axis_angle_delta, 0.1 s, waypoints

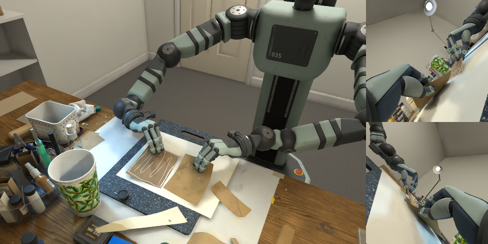R 616 -223 796, 32 71 -63, 24 58 78, 0, tips 14 31 106, 19 39 104, 4 39 106, -10 39 103. L 622 -99 800, 64 -46 -61, -50 36 -79, 0, tips 12 -31 106, 17 -41 105, 3 -40 106, -10 -38 102. Camera 1060 101 1307, -69 -39 -60, -49 87 1

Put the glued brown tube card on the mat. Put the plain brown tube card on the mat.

right position: 0.0 0.0 0.0; rotation: 1.00 0.04 -0.05 0.2; thumb: 0.1 1.7 -0.6; index: -0.1 -0.7 -0.4; middle: 0.0 -0.5 -0.3; ring: 0.0 0.0 0.0
left position: 0.0 0.0 0.1; rotation: -0.82 -0.57 -0.05 0.6; gripper: 0.1; thumb: 0.1 -1.0 -0.3; index: 0.0 0.5 -0.2; middle: 0.1 0.4 -0.2; ring: 0.0 -0.1 0.0
